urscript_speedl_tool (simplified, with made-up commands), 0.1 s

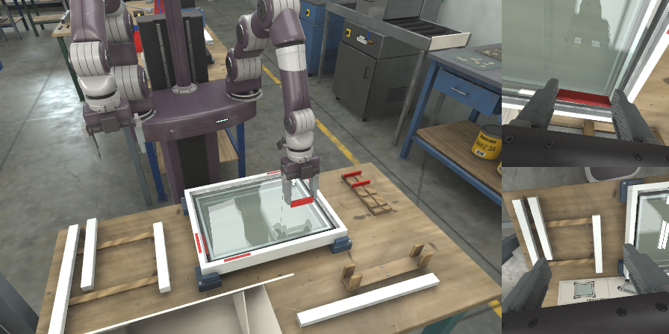R -324 431 627, 0 100 0, 92 0 39, 94. L 134 613 654, 7 98 -20, 95 -1 30, 69. Base. Camera 741, -1 61 79, 100 1 0

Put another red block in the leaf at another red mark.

right: speedl(in_tool([0.000, 0.000, 0.000, 0.00, 0.00, 0.00]), a=5)
right: rq_move(0)
left: speedl(in_tool([-0.002, -0.279, 0.013, 0.00, 0.00, 0.00]), a=5)
left: rq_move(96)
set_base([0.000, 0.000, 0.00])
